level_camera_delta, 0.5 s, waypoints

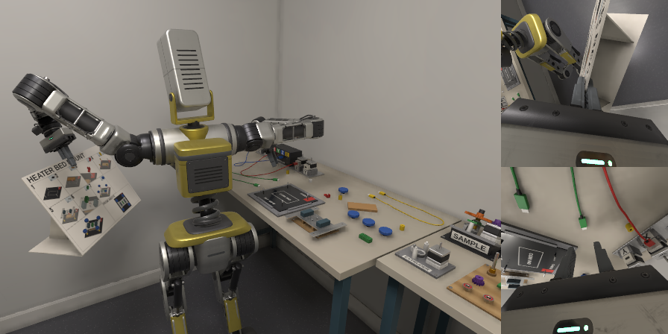R 119 479 1452, 38 92 -11, 28 0 96, 35. L -657 352 1070, 46 86 -23, -86 49 10, 3. Base. Camera 573, 0 32 95, 100 0 0

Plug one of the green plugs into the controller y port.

R498532505501502500500 L500499500500500499497 B500500500
